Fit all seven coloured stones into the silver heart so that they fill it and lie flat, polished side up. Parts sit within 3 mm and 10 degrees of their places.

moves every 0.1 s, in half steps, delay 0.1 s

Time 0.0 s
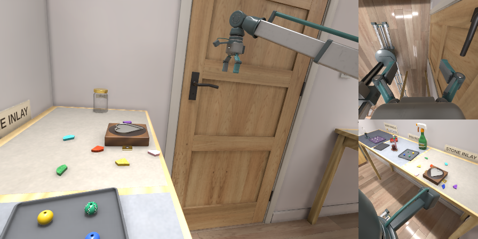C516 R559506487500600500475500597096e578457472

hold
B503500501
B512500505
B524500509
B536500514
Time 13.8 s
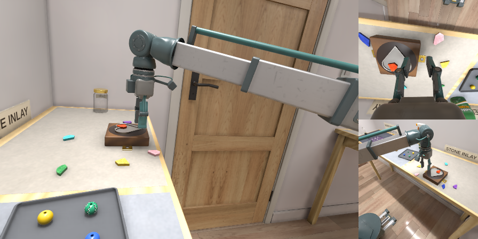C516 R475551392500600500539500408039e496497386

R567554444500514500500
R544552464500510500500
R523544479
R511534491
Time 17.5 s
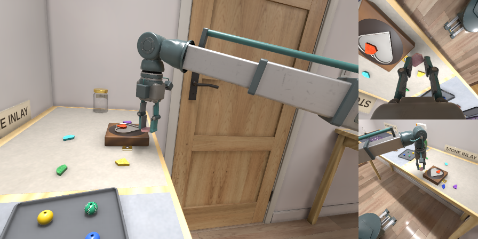C516 R479550390500600500592500462029e502498382

R458486542500362500500
R458492542500362500500
R456498542500364500500
R458506542500366500500
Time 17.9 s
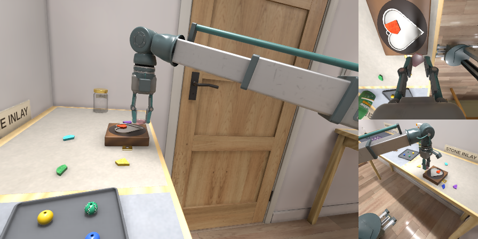C516 R472548397500600500593500536029e495495388

R460516538500374500500
R464524534500386500500
R472530529500408500500
R479534521500432500500
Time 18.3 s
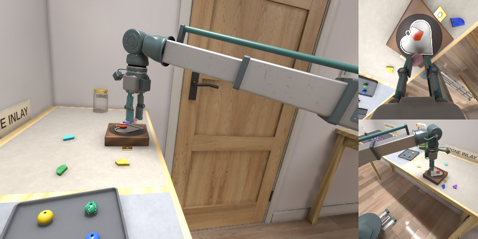C516 R465549403500600500547500588029e488496394

R487532513500458500500
R494526506502476500500
R498518502
hold
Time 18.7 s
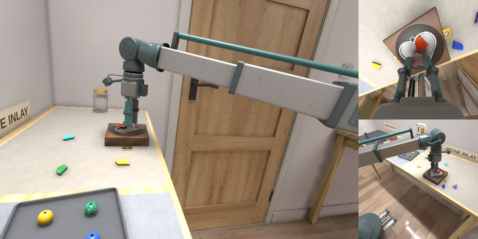C516 R463554406500600500518500598029e485501397

hold
hold
hold
R500500500498500500500
hold
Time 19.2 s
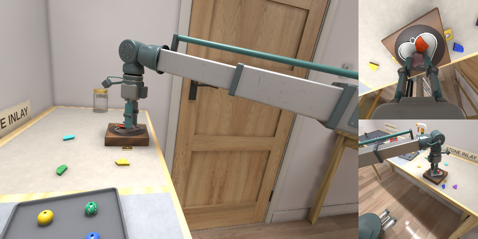C516 R463556406500600501516499599029e485502396

hold
hold
R500502500
R500504500500498500500
R500506500
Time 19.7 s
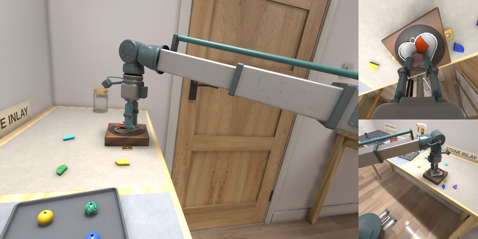C516 R463556406500600500516500599029e485502397

R500506500
R498504502
R496502502
R496502502
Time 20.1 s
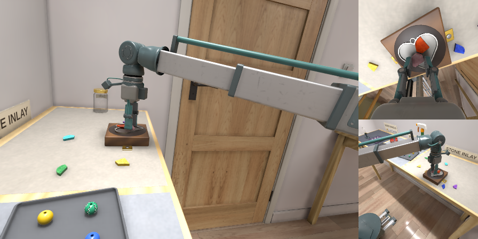C516 R463557406500600500515500599029e485503397

R496504502
R498506500
R500506500
hold
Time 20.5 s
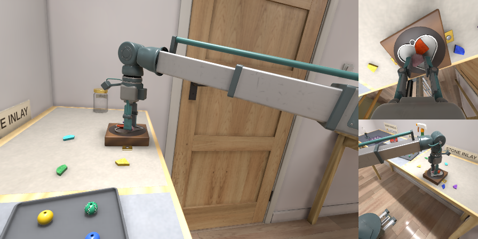C516 R462557406500600500515500599029e485503397

hold
hold
R500500500500500500510
R500500500500500500505
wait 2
